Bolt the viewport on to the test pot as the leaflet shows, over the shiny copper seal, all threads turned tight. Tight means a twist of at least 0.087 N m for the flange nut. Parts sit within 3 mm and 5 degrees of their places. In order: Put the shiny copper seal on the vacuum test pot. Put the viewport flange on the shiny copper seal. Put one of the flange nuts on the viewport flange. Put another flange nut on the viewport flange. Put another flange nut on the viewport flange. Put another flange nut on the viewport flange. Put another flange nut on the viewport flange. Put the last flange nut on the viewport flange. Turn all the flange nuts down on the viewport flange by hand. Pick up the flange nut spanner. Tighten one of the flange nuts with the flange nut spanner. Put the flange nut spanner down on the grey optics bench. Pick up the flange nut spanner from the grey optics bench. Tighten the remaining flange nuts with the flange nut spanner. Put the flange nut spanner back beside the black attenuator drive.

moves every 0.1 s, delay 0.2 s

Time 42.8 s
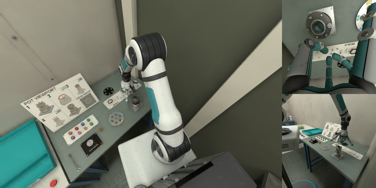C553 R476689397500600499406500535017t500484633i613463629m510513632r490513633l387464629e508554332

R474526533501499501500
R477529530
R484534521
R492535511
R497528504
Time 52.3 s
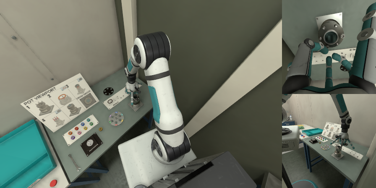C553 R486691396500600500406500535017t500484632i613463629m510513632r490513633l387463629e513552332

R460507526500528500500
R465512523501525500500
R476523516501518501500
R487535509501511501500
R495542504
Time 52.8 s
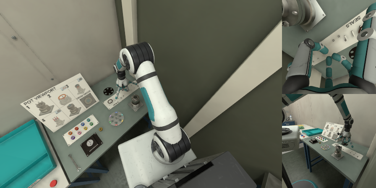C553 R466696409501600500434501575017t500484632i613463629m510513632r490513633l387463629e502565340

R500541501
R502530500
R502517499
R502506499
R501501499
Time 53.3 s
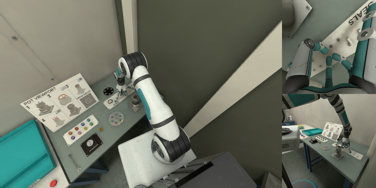C553 R463716411501600501439500579017t500484632i613463629m510513632r490513633l387463629e497580348

hold
hold
R500500498
R499503497499500501500
R498506496
R498508497
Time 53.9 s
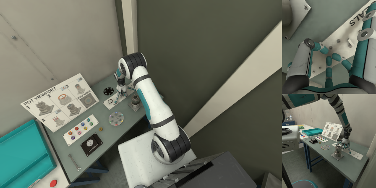C553 R463717411500600501438500579017t500484632i613463629m510513632r490513633l387463629e497580348

R499509497
R501509498
R501505499
R501502500
hold
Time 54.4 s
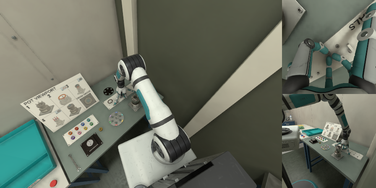C553 R462722409500600500438500579017t500484632i613463629m510513632r490513633l387463629e495584349

hold
Rt500501501m499499501r501499501
Rt500504501m497496501r503497501
hold
Rt500505500m497496500r503496500
Rt500505500m497496500r503496500
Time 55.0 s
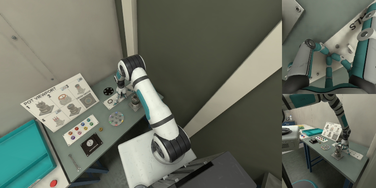C553 R461722410500600500438500579011t500486633i613463629m508511633r492511633l387463629e495584349

Rt500500499m497496500r501500500
Rt500503497m498498497r502498497l501501501
Ri498501502r502497497l503501503
Rt500505497i497501503m498498497r503497497l504502504
Rt500504498i496501503r503497498l504501504
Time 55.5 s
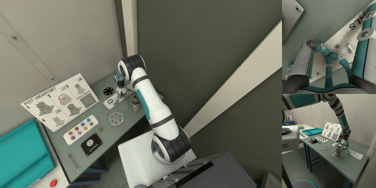C553 R461722410500600500438500579006t500489632i613463629m506508633r493509632l388464630e495584349

Ri497501503
hold
Ri497501503
Ri499500501
R501498499
R502495499
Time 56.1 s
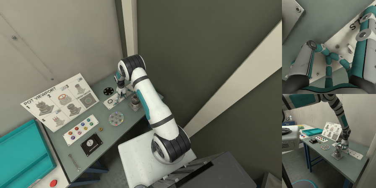C553 R461722409500600500438500579006t500489632i608465634m507508632r493509633l393465635e495584350

R502490500
R501483500
R501473499t500504497i499501501m497497497r504496496l500501500
R502463499
R502455499t500506496i497501502m496496496r504495495l501500501
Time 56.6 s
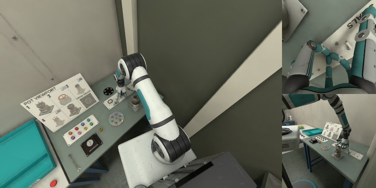C553 R462717409500600500438500579006t500489632i608465634m507508632r493509633l393465635e496581348

R505453498
R514460494499501500500t500507495i497501502m495495495r505494495l500499500
R526470490i494502504l501500501
R537480485t500507494i494502504m494494495r505493494
R545486481500501500500t500508493i494502504m494494494r506493493l502501502
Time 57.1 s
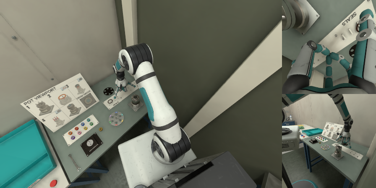C553 R466695408499600500439500579005t500490633i604466637m507508632r493509633l395466636e501566341

R548490479i494502504r506492493l502501502
R547491479t500509493i494502503m493493493l503501502
R544493481499501499500
R540495483i496501502l502501501
R528499488i496501502l503501502
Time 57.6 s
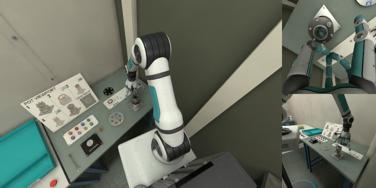C553 R489688397499600500440499580005t500490633i594470643m507508633r493509633l399467639e513553332

R516502493r507492492l504501503
R506502497
Rl501501501
R501499499l498500498
hold
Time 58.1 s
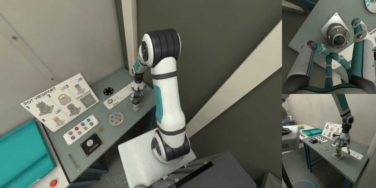C553 R499689393500600499441501580005t500490633i590471645m507508633r493509633l403468642e519549329

R501499499
R499501497
R498504495501501500500
R497507494
R497509494
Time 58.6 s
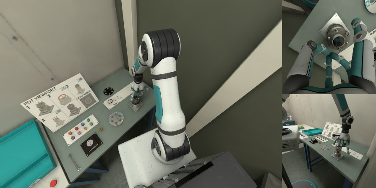C553 R499690392500600500441500581005t500490633i590471645m507508633r493509633l405469643e519549329

R498509496
R500507498500502500500
R501504499500507500500
R501502499500513500500
R501501499500517500500
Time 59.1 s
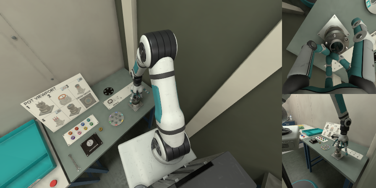C553 R498693390500600500443500582005t500490633i590471645m507508633r493509633l405469643e517550331

R502501499500519500500
R502501499500516500500
R502501499500511500500
hold
hold
